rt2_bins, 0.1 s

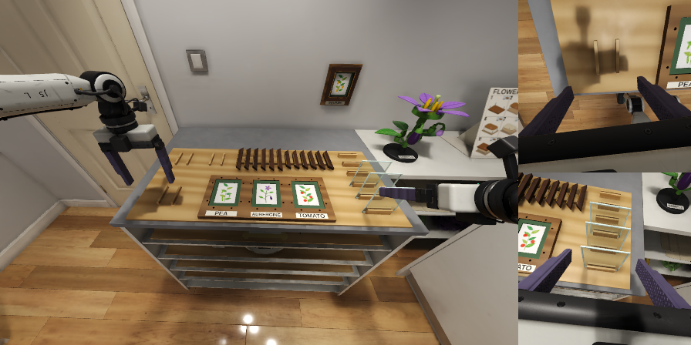R 465 -375 155, 70 1 -72, 1 -100 0, 116. L 512 355 124, -10 -1 -99, 11 -99 0, 115. Base. Head 3 43. Camera 153 4 502, 73 3 -68, 4 -100 0

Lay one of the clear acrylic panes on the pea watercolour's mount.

0 132 128 121 128 128 128 32 128 128 128 128 128 128 26 128 128 128 128 128
